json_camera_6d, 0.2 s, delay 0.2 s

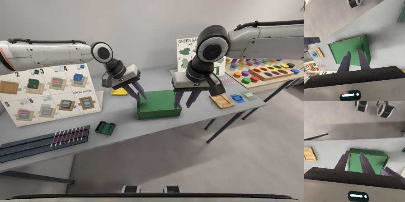R 133 15 445, -1 56 83, -100 5 -5, 45. L -51 -17 515, 45 56 70, -89 29 34, 30. Base. Head 0 48. Camera 493, 0 -67 -74
{"right": {"position": [0.133, 0.015, 0.445], "rotation": [0.073, 0.827, -0.558, -0.997, 0.054, -0.050], "gripper": 0.045}, "left": {"position": [-0.051, -0.017, 0.515], "rotation": [0.012, 0.778, -0.628, -0.893, 0.290, 0.343], "gripper": 0.030}, "base": [0.000, 0.000, 0.000], "head": [0.000, 0.837]}

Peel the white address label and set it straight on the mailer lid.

{"right": {"position": [0.134, 0.016, 0.446], "rotation": [0.072, 0.827, -0.558, -0.997, 0.053, -0.051], "gripper": 0.045}, "left": {"position": [-0.089, -0.064, 0.538], "rotation": [-0.230, 0.843, -0.486, -0.969, -0.149, 0.199], "gripper": 0.030}, "base": [0.000, 0.000, 0.000], "head": [-0.001, 0.836]}
